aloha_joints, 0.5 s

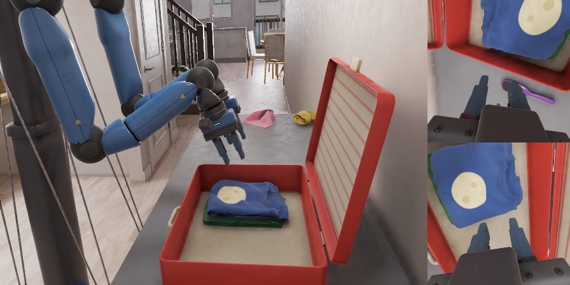R joints -20 4 117 -7 -101 -73, 493 -96 196, 37 0 -93, 93 0 37, 34. L joints -23 5 116 -9 -100 -70, 492 73 196, 38 0 -93, -93 0 -38, 34. Torso joints 766. Base. Camera 551 -1075 574, -11 94 -32, 99 10 -4
[-0.407, 0.079, 2.030, -0.154, -1.750, -1.222, 0.36, -0.351, 0.069, 2.049, -0.128, -1.760, -1.267, 0.36, 0.766, 0.000, 0.000, 0.000]

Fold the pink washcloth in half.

[-0.401, 0.077, 2.032, -0.149, -1.748, -1.226, 0.36, -0.357, 0.072, 2.046, -0.132, -1.761, -1.263, 0.36, 0.766, 0.016, 0.095, 0.050]
